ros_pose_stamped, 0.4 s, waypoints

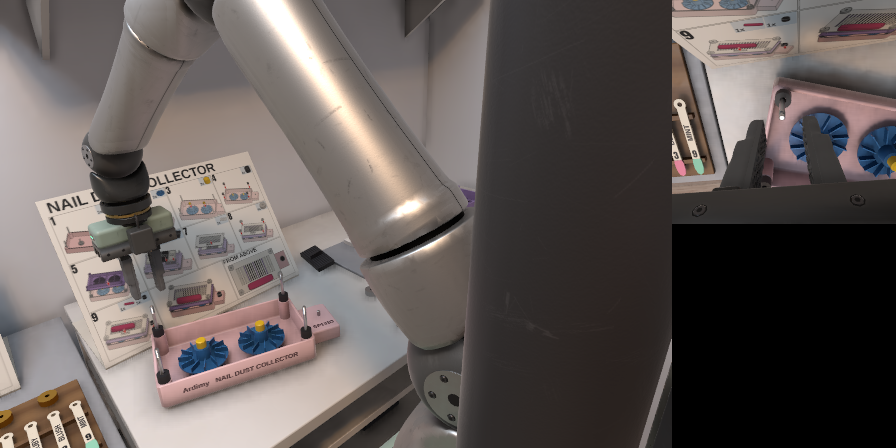R 567 111 137, 0 0 -100, 0 -100 0, 28. Base. Camera -109 269 492, 71 -59 -39, -65 -76 -5
pose: {position: {x: 0.5674, y: 0.1112, z: 0.1374}, orientation: {x: 1.000, y: -0.001, z: 0.000, w: 0.001}}
gripper: {position: 0.0277}
base: {forward: 0.0000, left: 0.0000, turn_left: 0.000}

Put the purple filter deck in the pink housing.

pose: {position: {x: 0.5675, y: 0.1094, z: 0.1375}, orientation: {x: 1.000, y: -0.001, z: 0.000, w: 0.001}}
base: {forward: 0.0000, left: -0.0635, turn_left: 0.001}
